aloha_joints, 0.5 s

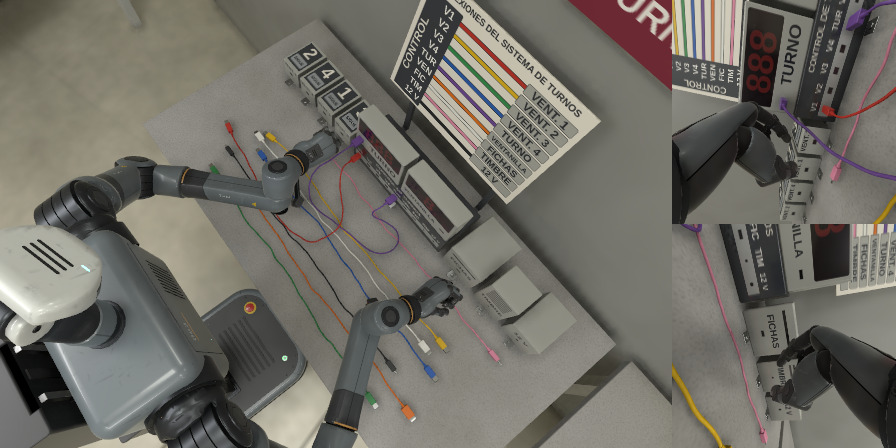R joints 6 42 -35 103 -29 -55 36, 597 -304 902, 40 -59 -70, 92 30 27, 16, tips 16 24 123, 25 69 125, 6 44 75, -13 40 66. L joints 14 36 -42 107 -28 -68 33, 599 219 944, 41 57 -71, -91 30 -28, 17, tips 17 -23 123, 26 -69 125, 6 -44 75, -13 -40 67. Torso joints 713. Base. Camera 289 -247 1982, 18 24 -95, 80 -60 0
[0.245, 0.632, -0.732, 1.870, -0.486, -1.188, 0.582, 0.17, 0.017, -0.023, 0.123, 0.026, -0.069, 0.125, 0.006, -0.044, 0.075, -0.013, -0.040, 0.067, 0.102, 0.731, -0.608, 1.794, -0.506, -0.955, 0.628, 0.17, 0.016, 0.024, 0.123, 0.025, 0.069, 0.125, 0.006, 0.044, 0.075, -0.013, 0.040, 0.066, 0.713, 0.000, 0.000, 0.000]

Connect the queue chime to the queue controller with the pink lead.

[0.355, 0.407, -0.726, 1.558, -0.613, -1.479, 0.750, 0.17, 0.017, -0.024, 0.123, 0.025, -0.070, 0.125, 0.006, -0.044, 0.075, -0.013, -0.040, 0.067, 0.167, 0.698, -0.452, 1.577, -0.437, -1.146, 0.694, 0.17, 0.016, 0.023, 0.123, 0.025, 0.068, 0.125, 0.006, 0.044, 0.075, -0.013, 0.040, 0.066, 0.713, 0.000, 0.000, 0.000]
